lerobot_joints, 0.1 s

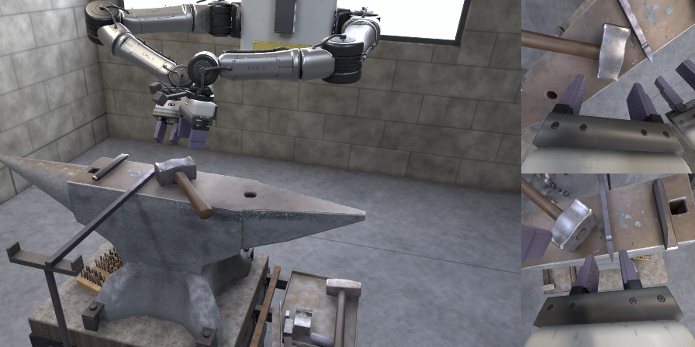R joints 92 53 -119 129 24 -68 99, 494 -231 489, 71 0 -70, -1 -100 0, 34. L joints 86 0 -93 73 81 -74 27, 561 -131 527, 15 -17 -97, -74 -67 1, 68. Torso joints 271. Base. Camera 1429 252 914, -87 -20 -45, -25 97 4
{"right_j1.pos": 91.9, "right_j2.pos": 53.2, "right_j3.pos": -119.1, "right_j4.pos": 129.4, "right_j5.pos": 23.7, "right_j6.pos": -67.6, "right_j7.pos": 99.2, "right_grip.pos": 36, "left_j1.pos": 85.9, "left_j2.pos": -0.2, "left_j3.pos": -92.8, "left_j4.pos": 73.2, "left_j5.pos": 81.3, "left_j6.pos": -74.1, "left_j7.pos": 26.7, "left_grip.pos": 72, "t1.pos": 270.7, "forward.pos": 0.0, "left.pos": 0.0, "turn_left.pos": 0.0}

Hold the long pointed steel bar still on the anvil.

{"right_j1.pos": 91.9, "right_j2.pos": 53.3, "right_j3.pos": -119.1, "right_j4.pos": 129.4, "right_j5.pos": 23.8, "right_j6.pos": -67.5, "right_j7.pos": 99.1, "right_grip.pos": 36, "left_j1.pos": 85.9, "left_j2.pos": -0.2, "left_j3.pos": -92.8, "left_j4.pos": 73.2, "left_j5.pos": 81.3, "left_j6.pos": -74.1, "left_j7.pos": 26.7, "left_grip.pos": 72, "t1.pos": 270.7, "forward.pos": 0.0, "left.pos": 0.0, "turn_left.pos": 0.0}
